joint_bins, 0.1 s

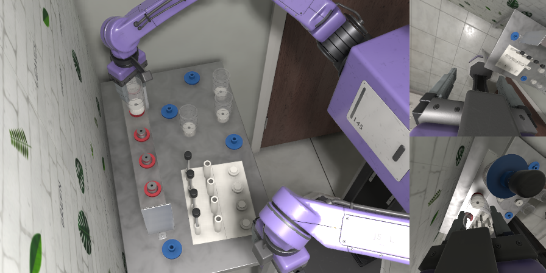R joints 139 38 7 75 -15 -77 82, 554 -465 1036, 0 0 -100, -91 -42 0, 56. L joints 147 26 46 93 -12 -97 72, 493 144 1184, 0 0 -100, 0 -100 0, 94. Torso joints 793. Base. Camera 719 317 2020, -24 -48 -85, -90 44 0

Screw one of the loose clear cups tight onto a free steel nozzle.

128 121 119 128 139 132 159 148 128 128 128 128 128 128 128 255 128 128 128 128
